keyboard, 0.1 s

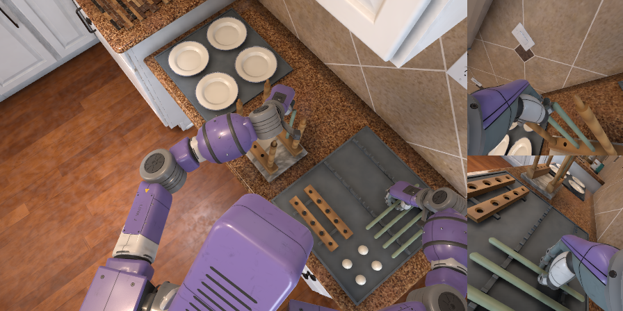R 488 1087 199, 14 97 -17, -59 22 78, 7, tips 15 35 124, 25 58 126, 6 58 125, -10 40 63. L 113 885 465, 8 98 20, -37 22 -90, 0, tips 35 -65 102, 20 -42 63, 6 -40 64, -10 -38 59. Base. Camera 1118, -5 94 33, 100 5 0

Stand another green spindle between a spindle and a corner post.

R> r5 x7 L> r7
